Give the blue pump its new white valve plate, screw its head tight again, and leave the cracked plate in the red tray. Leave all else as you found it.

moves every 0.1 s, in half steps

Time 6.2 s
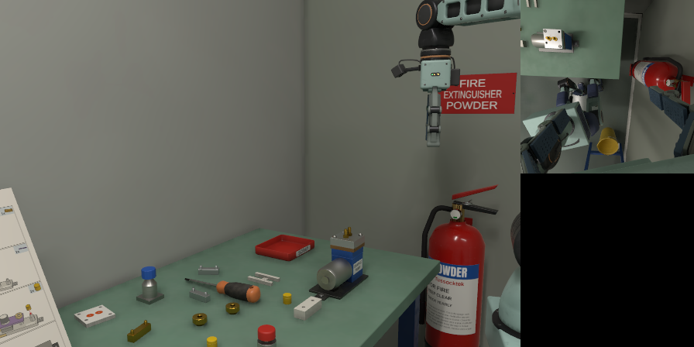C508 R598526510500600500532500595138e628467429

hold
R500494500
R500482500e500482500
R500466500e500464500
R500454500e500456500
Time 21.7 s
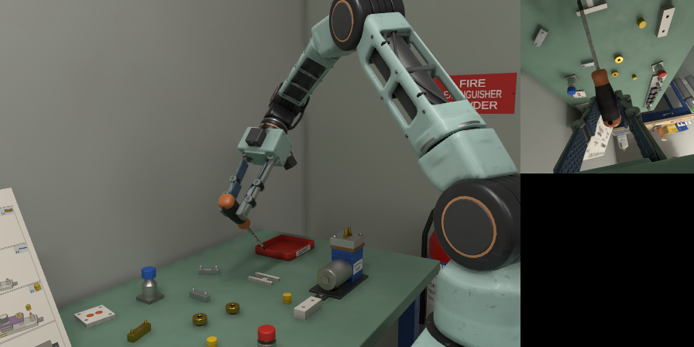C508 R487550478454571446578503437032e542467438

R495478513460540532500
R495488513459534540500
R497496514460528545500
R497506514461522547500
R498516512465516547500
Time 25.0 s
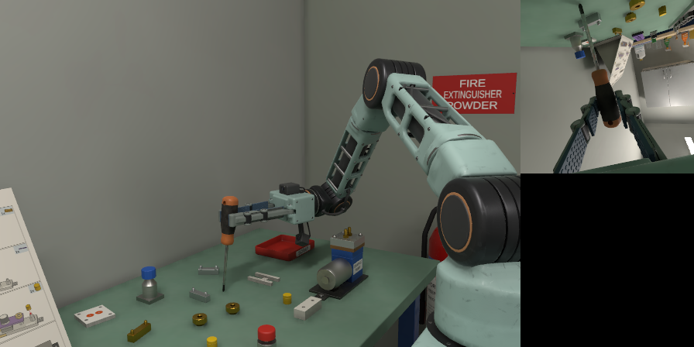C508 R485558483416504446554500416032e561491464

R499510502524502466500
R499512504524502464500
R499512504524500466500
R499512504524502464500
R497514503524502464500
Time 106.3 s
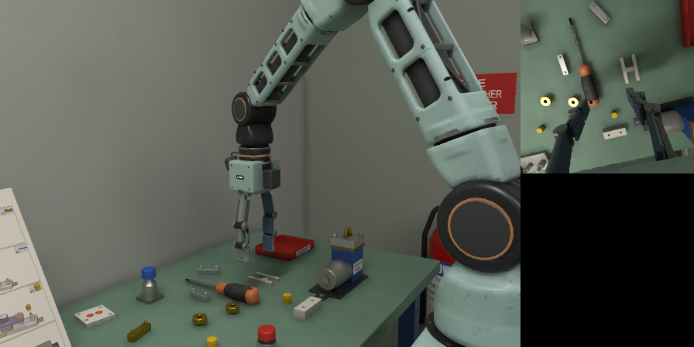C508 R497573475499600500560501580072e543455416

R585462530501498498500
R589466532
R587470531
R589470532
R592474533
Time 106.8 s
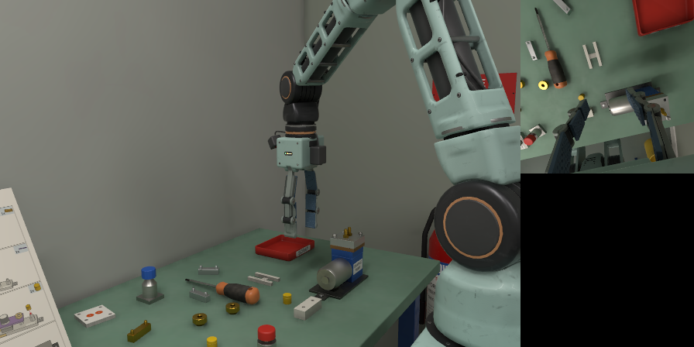C508 R523562484500600500559500580072e553451413

R588480533
R586488533
R579498528
R557506519
R536508514
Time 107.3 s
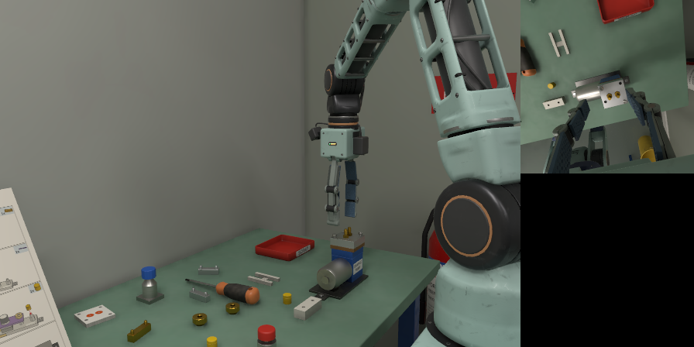C508 R544560492500600500559500580072e559451415

R515506506
hold
R500500500
hold
hold
R500508500
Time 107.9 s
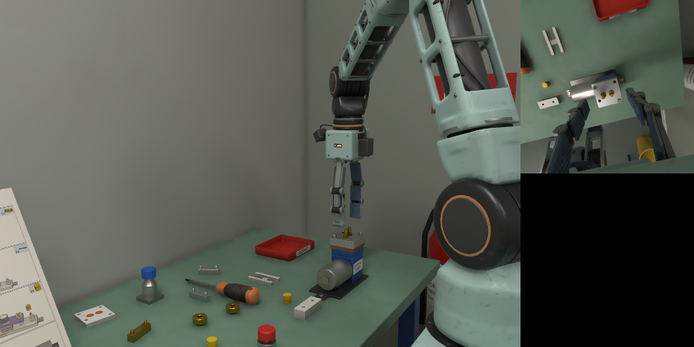C508 R546560493500600500559500580072e559451416

R500518500
R500530500
R500536500
R500536500
R500530500
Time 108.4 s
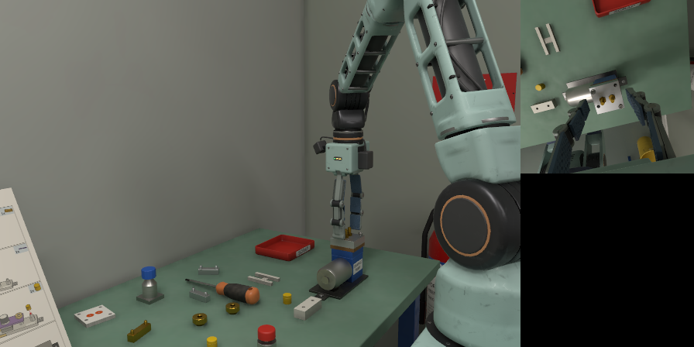C508 R546567493500600500559500580072e557452419

R500520500
R500512500
R500506500
hold
hold
R500500500500500500479
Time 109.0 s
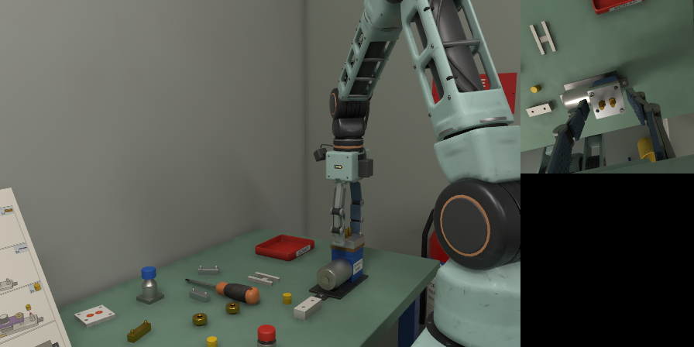C508 R547571493500600500559500580072e557453421

hold
hold
hold
hold
hold
R500500500500500500494
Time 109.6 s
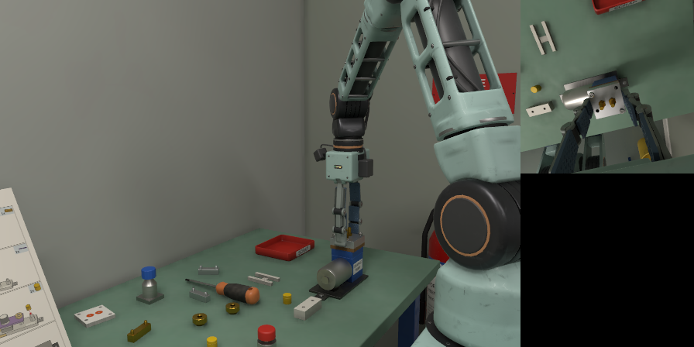C508 R547571493500600500559500580055e557453421

hold
hold
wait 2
R500494500
R500486500
R500478500
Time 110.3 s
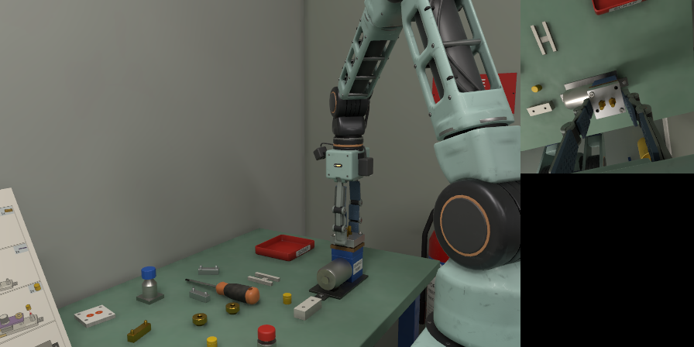C508 R547570493500600500559500580055e557453420

R498470499
R498460499
R500454500
R497456503
R489472506
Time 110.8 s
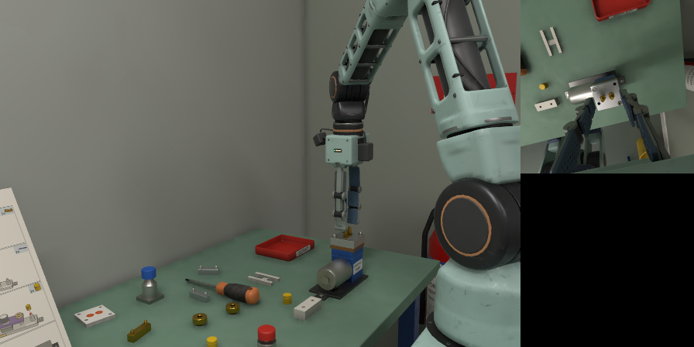C508 R546562493500600501559499580050e558451417

R482490513
R489498506
hold
hold
R500500500500500500522
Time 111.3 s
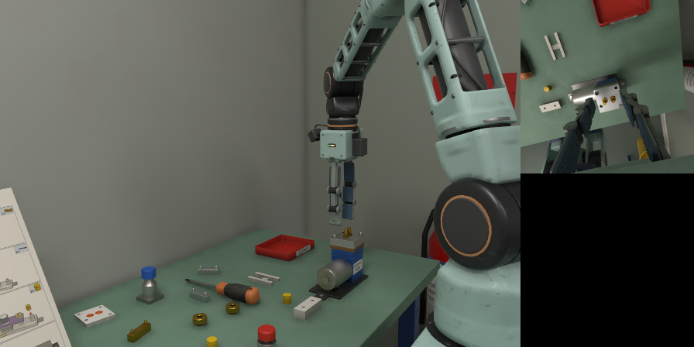C508 R544560495500600500559500580050e557452418

hold
hold
hold
hold
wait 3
R506506496
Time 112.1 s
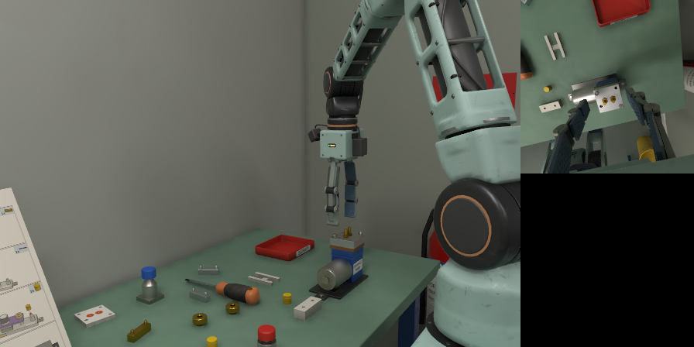C508 R544560495500600500559500580072e557452418

R509516493
R512526492
R512534492
R508536495
R503532497
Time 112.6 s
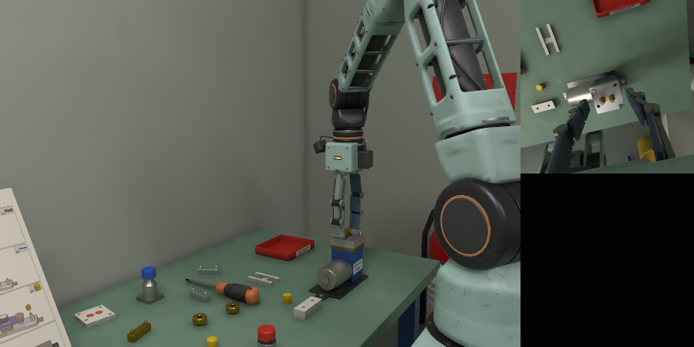C508 R546567493500600500559500580072e558452419

R501524498
R500514500
hold
hold
R498500499500500500480
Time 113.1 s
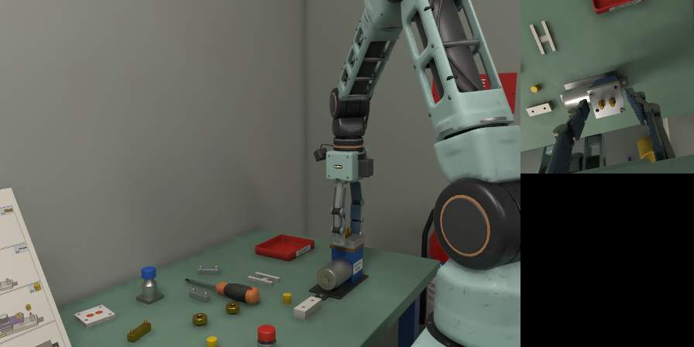C508 R547571493500600500559500580072e557453421

hold
R500500500
hold
hold
hold
R500500500500500500494
